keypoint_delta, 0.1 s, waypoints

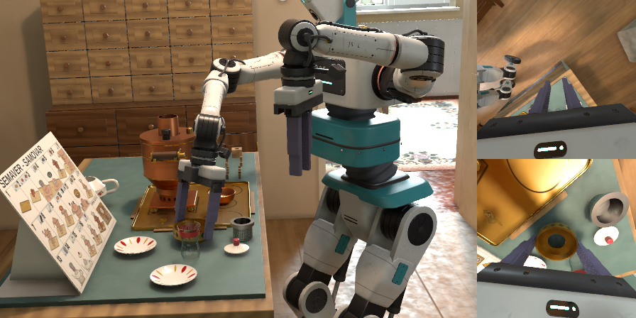R -140 628 1550, -19 96 -18, 70 0 -71, 101. L 106 390 1268, 0 100 0, -49 0 -87, 31. Base. Camera 675, -1 28 96, 100 4 0

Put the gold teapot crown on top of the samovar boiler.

R492455511507500492494500507 L500500500501499501501499501 B500500500
